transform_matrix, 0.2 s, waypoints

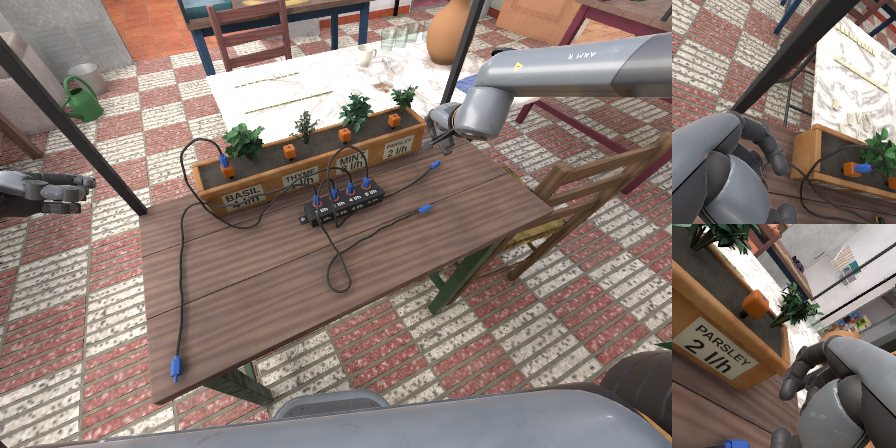R 671 -317 901, 24 -25 -94, 97 9 22, 13, tips 17 25 108, 26 67 109, 6 44 75, -13 40 66. L 467 350 1007, 17 -91 -38, -71 -38 60, 13, tips 17 -26 108, 26 -67 108, 6 -44 75, -13 -40 66. Base. Camera 124 -7 1330, 59 -6 -80, -10 -100 0
right matrix: -0.025 0.971 0.239 0.671 0.963 0.087 -0.254 -0.317 -0.267 0.224 -0.937 0.901; gripper: 0.013; thumb: 0.017 0.025 0.108; index: 0.026 0.067 0.109; middle: 0.006 0.044 0.075; ring: -0.013 0.040 0.066
left matrix: 0.686 -0.709 0.167 0.467 -0.166 -0.376 -0.912 0.350 0.709 0.597 -0.375 1.007; gripper: 0.013; thumb: 0.017 -0.026 0.108; index: 0.026 -0.067 0.108; middle: 0.006 -0.044 0.075; ring: -0.013 -0.040 0.066
base: 0.000 0.000 0.000

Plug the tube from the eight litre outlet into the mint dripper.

right matrix: -0.119 0.952 0.282 0.682 0.915 0.215 -0.340 -0.331 -0.385 0.218 -0.897 0.884; middle: 0.006 0.044 0.074
left matrix: 0.686 -0.709 0.167 0.467 -0.166 -0.375 -0.912 0.350 0.709 0.597 -0.375 1.006; index: 0.026 -0.068 0.109
